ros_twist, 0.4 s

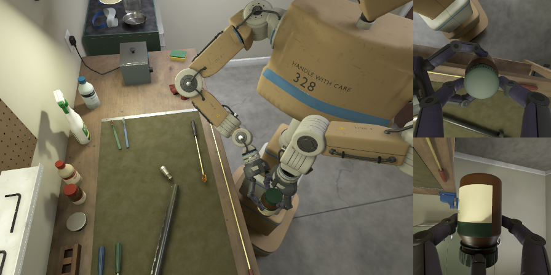R 358 27 152, 46 79 -40, -87 50 0, 54, tips 0 -40 146, 0 31 146. L 361 23 200, 1 2 -100, 54 84 2, 46, tips 0 31 146, 0 -32 146. Camera 744 -20 918, -51 -29 -81, -55 83 5

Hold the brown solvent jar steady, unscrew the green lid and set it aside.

right_twist: {linear: {x: 0.000, y: 0.000, z: 0.000}, angular: {x: 0.00, y: 0.00, z: 0.00}}
right_gripper: {position: 0.039}
right_thumb: {thumb_x: 0.000, thumb_y: 0.000, thumb_z: 0.000}
right_index: {index_x: 0.000, index_y: 0.000, index_z: 0.000}
left_twist: {linear: {x: -0.002, y: 0.000, z: 0.002}, angular: {x: -0.02, y: -0.07, z: 2.10}}
left_gripper: {position: 0.031}
left_thumb: {thumb_x: 0.000, thumb_y: 0.000, thumb_z: 0.000}
left_index: {index_x: 0.000, index_y: 0.000, index_z: 0.000}
